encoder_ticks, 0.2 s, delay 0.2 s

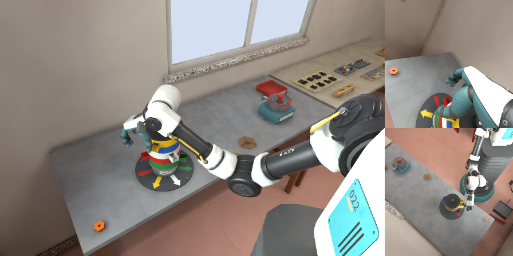R joints 28 13 102 7 -93 10, 543 -317 236, 0 0 -100, 99 -17 0, 58, tips 15 6 124, 24 79 125, 6 80 125, -10 40 66, -21 39 60. Torso joints 435. Base. Camera 254 218 790, 15 -76 -63, -97 -22 3
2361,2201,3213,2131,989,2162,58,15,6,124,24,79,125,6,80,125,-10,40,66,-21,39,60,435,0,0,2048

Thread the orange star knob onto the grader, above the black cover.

2381,2061,3094,2081,1096,2016,46,15,16,125,24,77,125,6,77,125,-11,40,66,-21,39,60,435,0,0,2048
